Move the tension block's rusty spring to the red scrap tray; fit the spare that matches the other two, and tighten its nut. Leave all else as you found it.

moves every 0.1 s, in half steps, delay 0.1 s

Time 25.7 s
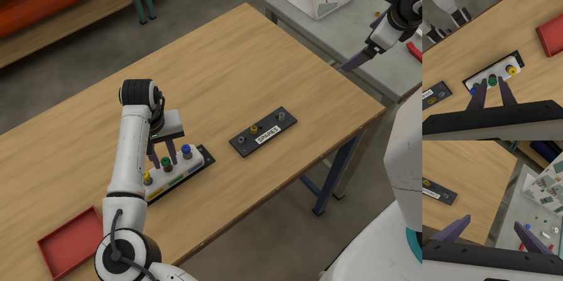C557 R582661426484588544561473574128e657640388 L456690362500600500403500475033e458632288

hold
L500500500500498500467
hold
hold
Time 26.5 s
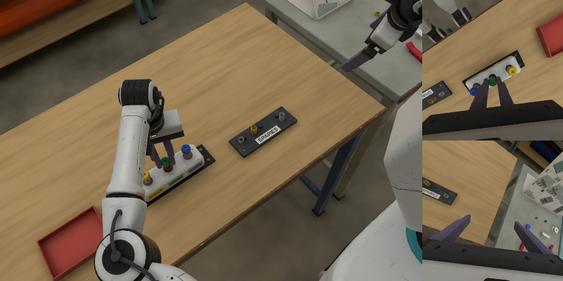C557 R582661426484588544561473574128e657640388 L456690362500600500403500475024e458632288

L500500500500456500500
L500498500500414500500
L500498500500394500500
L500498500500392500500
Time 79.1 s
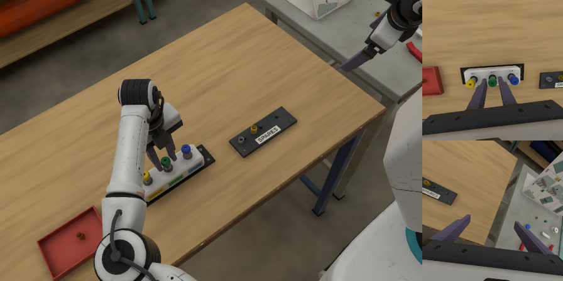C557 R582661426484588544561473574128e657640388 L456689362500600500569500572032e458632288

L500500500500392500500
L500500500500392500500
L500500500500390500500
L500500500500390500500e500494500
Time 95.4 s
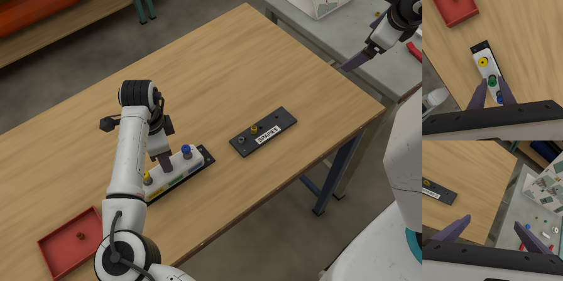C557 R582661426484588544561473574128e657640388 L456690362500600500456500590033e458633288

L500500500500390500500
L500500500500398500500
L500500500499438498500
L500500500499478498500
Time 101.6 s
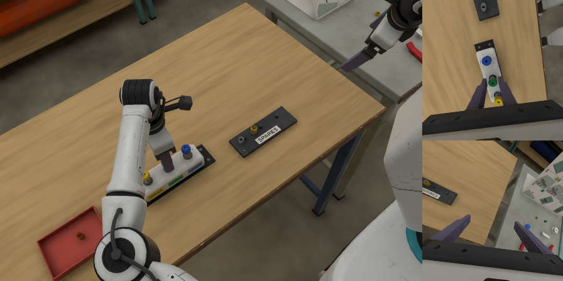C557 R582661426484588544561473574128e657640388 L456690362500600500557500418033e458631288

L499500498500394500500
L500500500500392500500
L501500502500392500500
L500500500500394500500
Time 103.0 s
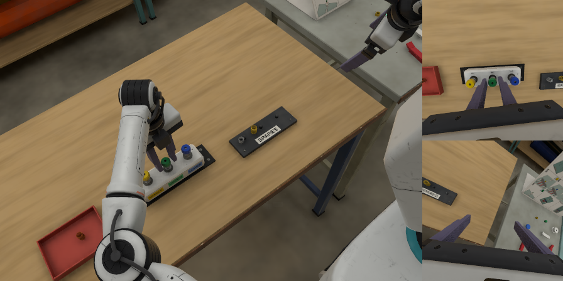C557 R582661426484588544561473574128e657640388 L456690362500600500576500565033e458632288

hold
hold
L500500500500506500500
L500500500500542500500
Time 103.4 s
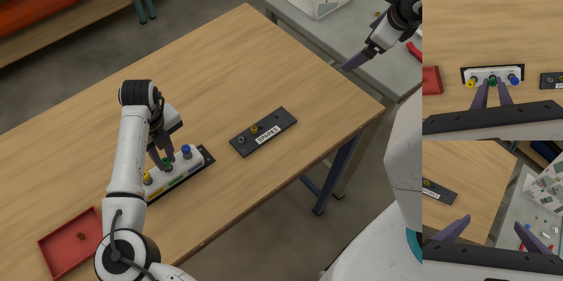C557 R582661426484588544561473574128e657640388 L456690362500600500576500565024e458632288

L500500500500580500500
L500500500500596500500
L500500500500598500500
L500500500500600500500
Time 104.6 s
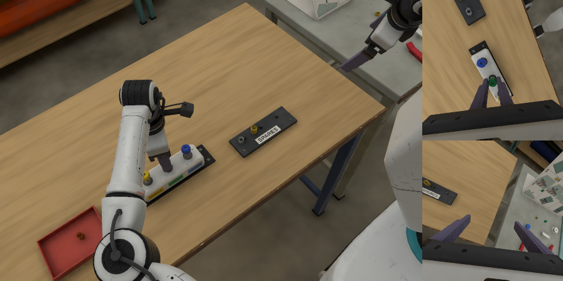C557 R582661426484588544561473574128e657640388 L456690362500600500510500400024e458631288

L498500501500600500500
L498500501500600500500
L498500501500594500500
L498500501500560500500
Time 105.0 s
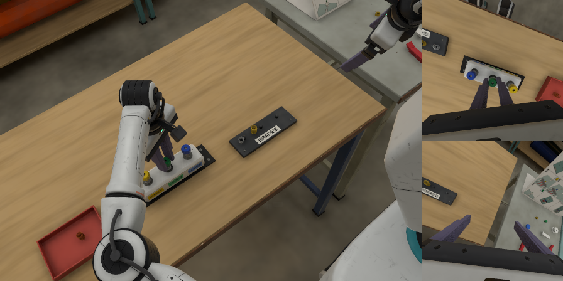C557 R582661426484588544561473574128e657640388 L456690362500600500448500415024e458631288

hold
L501500502500506500500
hold
hold
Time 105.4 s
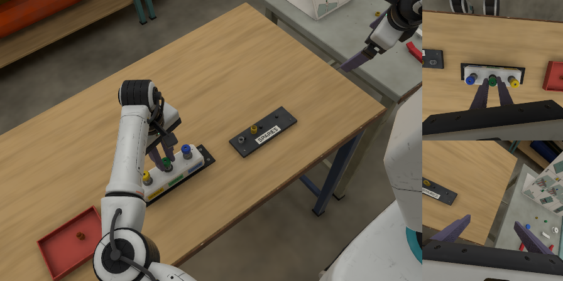C557 R582661426484588544561473574128e657640388 L456690362500600500434500425024e458631288

L500500500500500500526
hold
hold
hold
hold
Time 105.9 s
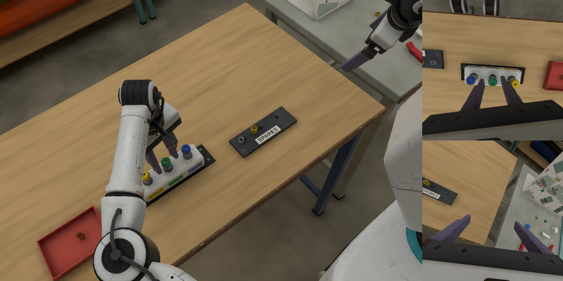C557 R582661426484588544561473574128e657640388 L456690362500600500433500425050e458631288

hold
L500498500
L500482500
L500462500501498502500
L499450498511490504500
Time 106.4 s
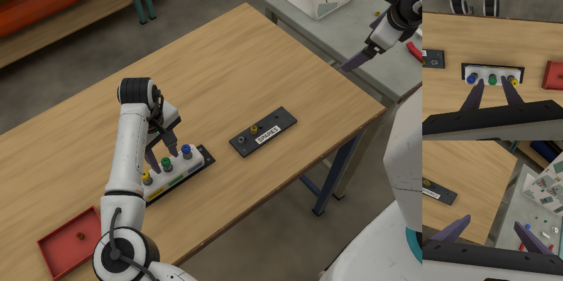C557 R582661426484588544561473574128e657640388 L456687362500600500434500425050e458630288

L497446497520480509500
L495448491525474511500
L495454481525474511500
L494460471526474510500
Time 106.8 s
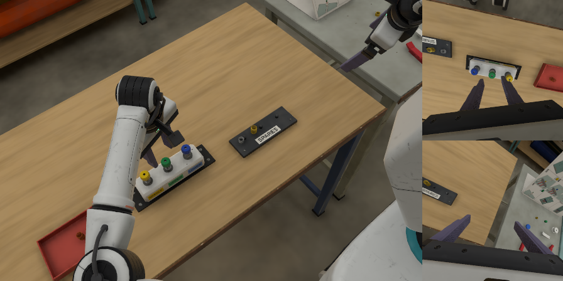C557 R582661426484588544561474574128e657640388 L455675360491598517447509415050e453626276

L492464462526474510500
L492472455525474508500
L493476451523474509500
L493480451522476508500
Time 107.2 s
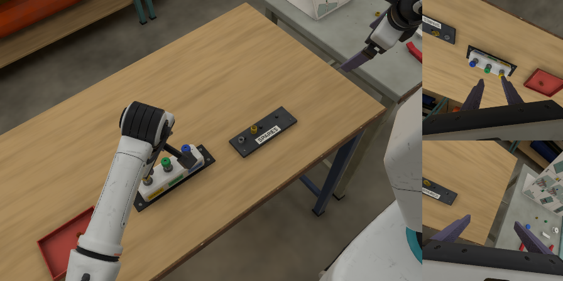C557 R582661426484588544561474574128e657640388 L454669352480593531462522410050e449626263

L493482457519480508500
L496488470512486505500
L499494486
L499498496500498500500
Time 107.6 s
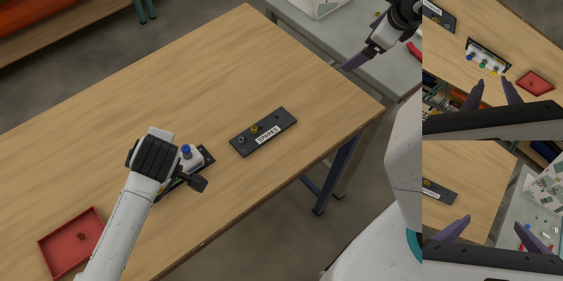C557 R582661426484588544561474574128e657640388 L452665344471587540472532409050e447627250

hold
hold
L500500500500500500500
hold
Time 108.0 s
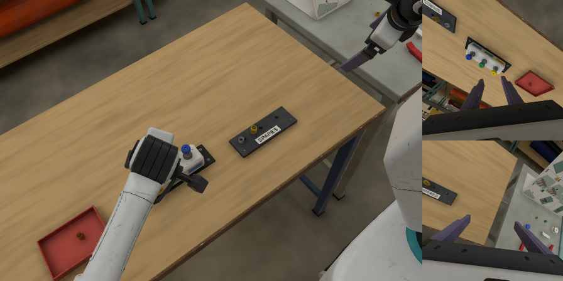C557 R582661426484588544561473574128e657640388 L452665344471587539473532409050e447627250

hold
hold
hold
hold
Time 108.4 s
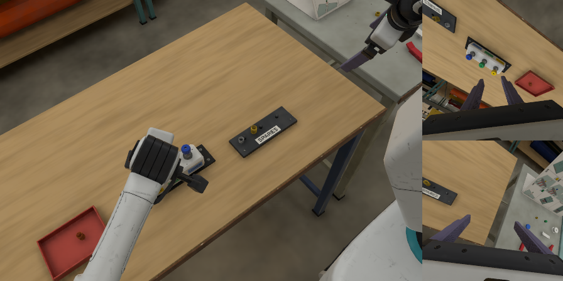C557 R582661426484588544561473574128e657640388 L452665344471587539473532409050e447627250

done
